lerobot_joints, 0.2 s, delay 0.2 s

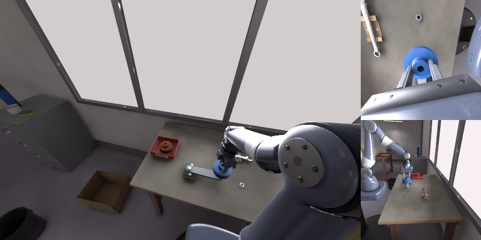R joints -9 19 106 0 56 -95, 403 56 139, -1 0 -100, -97 -25 1, 41. Torso joints 468. Base. Camera 24 177 706, 75 21 -62, 27 -96 0
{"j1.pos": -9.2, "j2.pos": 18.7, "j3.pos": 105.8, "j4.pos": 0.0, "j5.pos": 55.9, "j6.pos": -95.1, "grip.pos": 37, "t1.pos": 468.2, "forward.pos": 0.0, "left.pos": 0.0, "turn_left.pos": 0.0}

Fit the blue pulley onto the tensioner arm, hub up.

{"j1.pos": -9.2, "j2.pos": 19.5, "j3.pos": 106.3, "j4.pos": 0.0, "j5.pos": 54.6, "j6.pos": -95.2, "grip.pos": 1, "t1.pos": 468.6, "forward.pos": 0.1, "left.pos": -0.1, "turn_left.pos": 0.0}
